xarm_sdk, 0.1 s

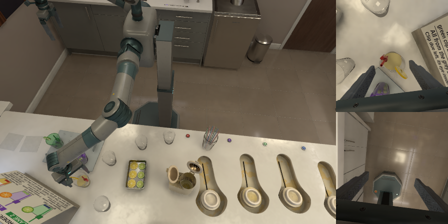R 621 1 396, 0 0 -100, 0 -100 0, 128. L 274 859 115, -1 0 -100, 65 76 0, 95. Base. Camera -222 1100 1202, 4 -55 -83, -100 -9 1
right.set_servo_cartesian([620.8, 1.2, 396.4, 179.9, 0.1, 0.0])
right.set_gripper_position(850)
left.set_servo_cartesian([274.4, 859.1, 114.7, -179.9, -0.3, 139.1])
left.set_gripper_position(631)
base.move(0.0, 0.0, 0.0)

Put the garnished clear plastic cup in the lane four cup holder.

right.set_servo_cartesian([620.7, 1.3, 396.4, 179.9, 0.1, 0.0])
left.set_servo_cartesian([274.8, 859.1, 84.2, -180.0, -0.3, 139.0])
left.set_gripper_position(610)
